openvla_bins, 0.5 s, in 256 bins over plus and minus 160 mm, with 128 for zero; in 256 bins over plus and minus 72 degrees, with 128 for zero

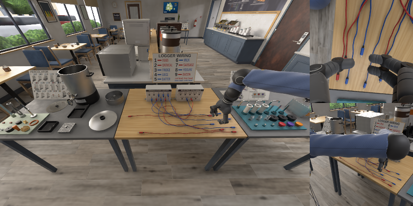R 473 118 825, 3 70 71, -18 -69 70, 30, tips 0 -27 159, 15 26 160, -15 26 160. Base. Camera 709, -1 -77 -64

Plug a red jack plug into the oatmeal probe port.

204 178 113 129 140 139 51 128 128 128 128 128 128 128 128 128 128 128 128
